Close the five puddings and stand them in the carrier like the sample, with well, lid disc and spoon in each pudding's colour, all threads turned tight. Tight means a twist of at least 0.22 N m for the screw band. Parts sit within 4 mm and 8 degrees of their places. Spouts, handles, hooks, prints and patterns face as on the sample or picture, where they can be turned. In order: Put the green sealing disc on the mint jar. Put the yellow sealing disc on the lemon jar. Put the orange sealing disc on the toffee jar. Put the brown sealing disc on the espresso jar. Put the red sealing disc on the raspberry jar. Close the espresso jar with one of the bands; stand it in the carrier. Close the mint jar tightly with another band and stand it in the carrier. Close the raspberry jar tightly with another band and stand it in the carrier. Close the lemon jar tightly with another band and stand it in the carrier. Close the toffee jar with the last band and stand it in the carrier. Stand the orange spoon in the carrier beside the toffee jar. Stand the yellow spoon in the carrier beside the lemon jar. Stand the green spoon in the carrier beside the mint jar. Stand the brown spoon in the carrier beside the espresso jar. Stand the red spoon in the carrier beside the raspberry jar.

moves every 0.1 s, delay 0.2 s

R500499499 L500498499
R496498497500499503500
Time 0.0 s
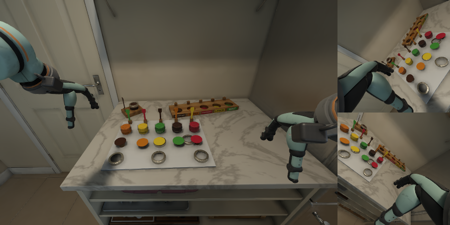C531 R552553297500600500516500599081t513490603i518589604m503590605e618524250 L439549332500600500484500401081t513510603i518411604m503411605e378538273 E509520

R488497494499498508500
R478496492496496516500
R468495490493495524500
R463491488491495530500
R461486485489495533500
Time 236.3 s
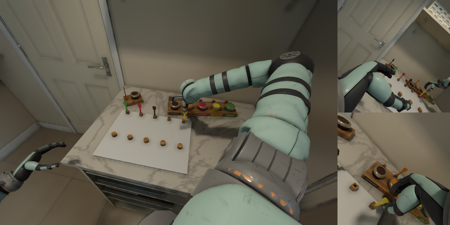C543 R526617385500600500519500598028t513519604i518560605m504559605e582538334 L408610313595503530530500404068t513501604i518420606m503420605e404605211 E452541

hold
hold
R501504499
R502510499
R502512499
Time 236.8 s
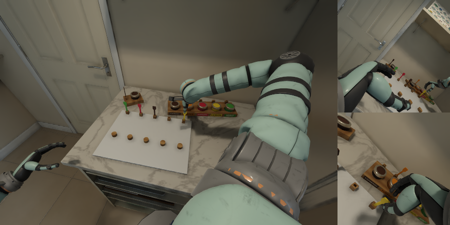C543 R526618385500600500519500598028t513519604i518560605m504559605e582538334 L408610313595503530530500404068t513501604i518420606m503420605e404605211 E452541

R501510498
R500506498
hold
hold
hold
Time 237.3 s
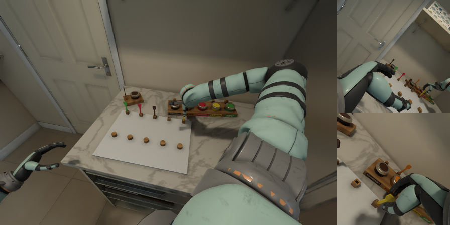C543 R527623385500600500519500598028t513519604i518560605m504559605e583543335 L408610313595503530530500404068t513501604i518420606m503420605e404605211 E452541

Rt500514500i500491501m500490501
Rt500516499m500489500
Rt500513499i500491500m500488499
Ri500490498m500491498
hold
Rt500502500
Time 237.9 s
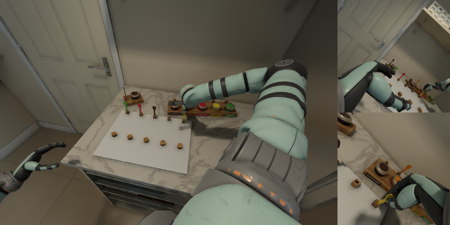C543 R527623385500600500519500598004t513533604i518550606m504548605e583543335 L408610313595503530530500404068t513501604i518420606m503420605e404605211 E452541

Rt501504500i499494499m500496499
Rt501506499i499492498m500496498
Rt502508498i498491497m500495497
Rt502510497i499491495m501496496
Rt502513496i499493496
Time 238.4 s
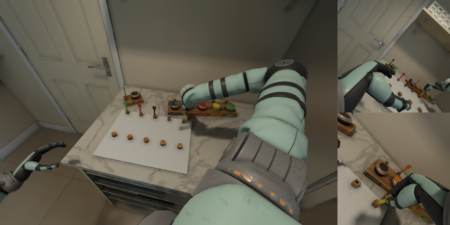C543 R527623385500600500519500598000t513532605i518544605m503544604e583543335 L408610313595503530530500404068t513501604i518420606m503420605e404605211 E452541

Rt503515494i500495497
R500496498
R500490499
R500483500
R501474503
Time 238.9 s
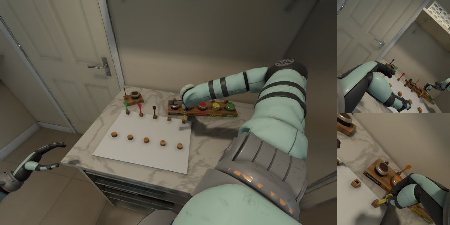C543 R527622385500600500519500598000t514534604i517546605m504544603e582542335 L408610313595503530530500404068t513501604i518420606m503420605e404605211 E452541

R502468509
R505469525500499500500
R509475541500497499500
R515483549500497500500
R521490551500497500500
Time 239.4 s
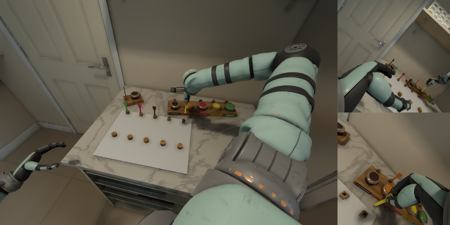C543 R529609394500600500518500598000t514534604i517546605m504544603e581533333 L408610313595503530530500404068t513501604i518420606m503420605e404605212 E452541

R528495548501496500500
R535497542501495500500
R542497535501495500500
R548498528501496499500
R553500520502496499500
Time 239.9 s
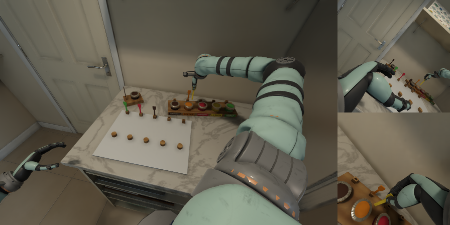C543 R543605419500600499510501600000t514534604i517546605m504544603e581542335 L408610313595503530530500404068t513501604i518420606m503420605e404605211 E452541

R555501512501496499500
R554502505
R549503501501498500500
R536503498
R521504497
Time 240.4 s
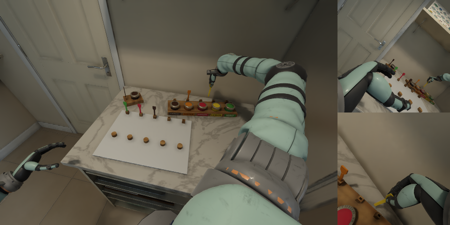C543 R571607428500600499504501600000t514534604i517546605m504544603e583545334 L408610313595503530530500404068t513501604i518420606m503420605e404605211 E452541

R509502497
hold
hold
hold
hold
